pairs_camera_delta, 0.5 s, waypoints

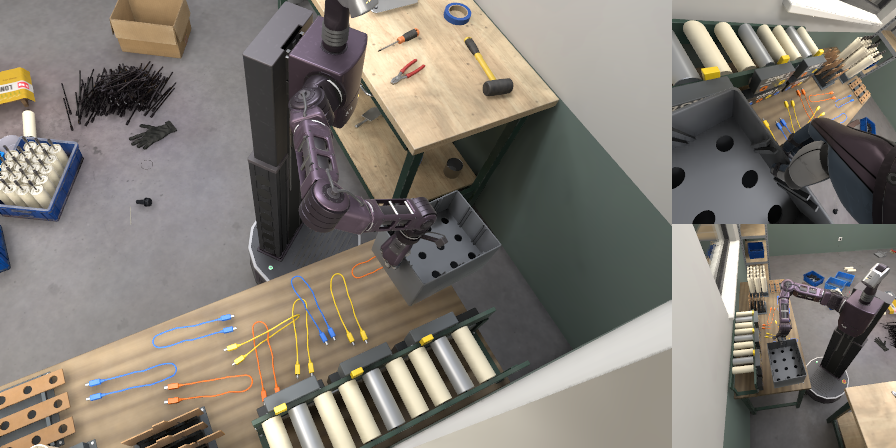R 170 97 1309, 17 26 95, -71 70 -6, 1, tips 15 35 103, 19 49 106, 5 48 106, -10 41 102, -23 43 91. Base. Camera 2232, 8 -48 -87

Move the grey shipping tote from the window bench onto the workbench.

position x=+0 y=-2 z=-2 rotation rx=+1.0 ry=+1.7 rz=-0.9 grip=-1 thumb thumb_x=-2 thumb_y=+32 thumb_z=-19 index index_x=-3 index_y=-24 index_z=-12 middle middle_x=+0 middle_y=-16 middle_z=-9 ring ring_x=+1 ring_y=-5 ring_z=-2 little little_x=+0 little_y=+0 little_z=+0 | base forward=-12 left=-5 turn_left=+14.1
